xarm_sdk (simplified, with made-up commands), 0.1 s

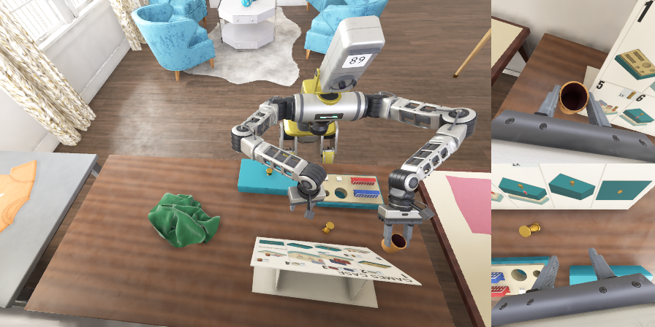R 494 -154 922, 0 0 -100, 13 -99 0, 57. L 621 136 918, 71 -1 -70, 0 -100 1, 47. Base. Camera 823 -310 1674, -57 -6 -82, -2 100 -6
right.set_servo_cartesian([494.1, -154.4, 921.9, 179.9, 0.1, 7.6])
right.set_gripper_position(443)
left.set_servo_cartesian([620.9, 135.6, 918.0, 179.3, -45.4, 0.4])
left.set_gripper_position(360)
base.move(0.0, 0.0, 0.0)

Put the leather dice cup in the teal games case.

right.set_servo_cartesian([494.2, -154.2, 922.0, 179.9, 0.0, 7.6])
left.set_servo_cartesian([570.1, 112.5, 926.1, 179.6, -44.7, 2.6])
left.set_gripper_position(344)
